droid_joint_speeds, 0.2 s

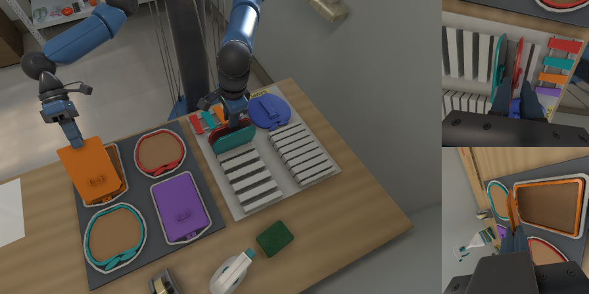R joints 50 -5 97 43 -68 24, 455 -443 154, 74 10 -67, -66 -9 -74, 5. L joints -26 20 80 0 -100 124, 507 4 161, 0 0 -100, -99 -14 0, 20. Torso joints 828. Base. Camera 901 -142 741, -47 14 -87, 29 96 0

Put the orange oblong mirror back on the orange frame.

[0.01, 0.00, -0.12, 0.04, 0.08, -0.09, 1.00, 0.00, -0.02, -0.17, 0.00, 0.19, 0.00, 0.79, 0.000, 0.000, 0.000, 0.00]
